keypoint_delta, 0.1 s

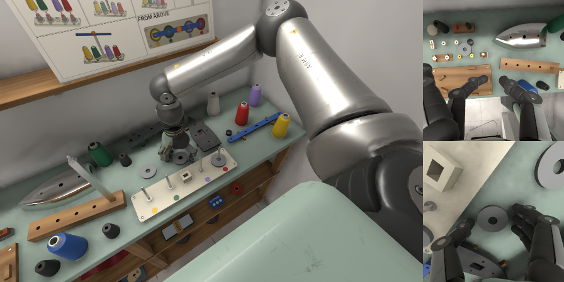R -118 593 401, -1 100 1, -98 -2 20, 68, tips 0 -44 145, 23 42 147, 0 42 147, -23 41 147. L -536 397 98, -13 95 27, 91 0 42, 20, tips 0 19 145, 23 -102 129, 0 -18 147, -23 -102 129. Base. Camera 610, 0 78 63, 100 0 0

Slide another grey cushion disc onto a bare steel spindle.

R500500500496499501505499499t500502500i500498500m500498500r500498500 L501500500503499501495499498t500500500i500500500m500500500r500500501 B500500500
